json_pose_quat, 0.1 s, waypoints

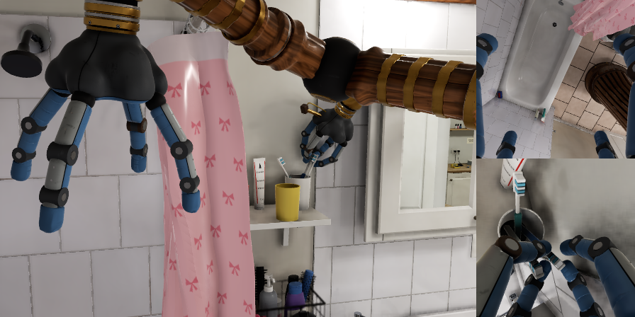R 778 -428 159, 59 -16 -79, -16 -98 7, 25, tips 0 -22 179, 22 0 179, 0 23 179, -23 0 179. L 663 499 237, 17 -4 -98, 38 -92 10, 195, tips 0 110 179, 110 0 179, 0 -110 179, -110 0 179. Camera 248 852 338, 53 -84 -13, -85 -53 0
{"right": {"position": [0.778, -0.428, 0.159], "rotation": [0.061, 0.944, -0.064, 0.319], "gripper": 0.025, "thumb": [0.000, -0.022, 0.179], "index": [0.022, 0.000, 0.179], "middle": [0.000, 0.023, 0.179], "ring": [-0.023, 0.000, 0.179]}, "left": {"position": [0.663, 0.499, 0.237], "rotation": [0.035, 0.976, 0.198, 0.081], "gripper": 0.195, "thumb": [0.000, 0.110, 0.179], "index": [0.110, 0.000, 0.179], "middle": [0.000, -0.110, 0.179], "ring": [-0.110, 0.000, 0.179]}}

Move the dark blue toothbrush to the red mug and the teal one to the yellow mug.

{"right": {"position": [0.779, -0.427, 0.159], "gripper": 0.009, "thumb": [0.000, -0.013, 0.179], "index": [0.013, 0.000, 0.180], "middle": [0.000, 0.014, 0.179], "ring": [-0.015, 0.000, 0.179]}, "left": {"position": [0.663, 0.500, 0.237]}}
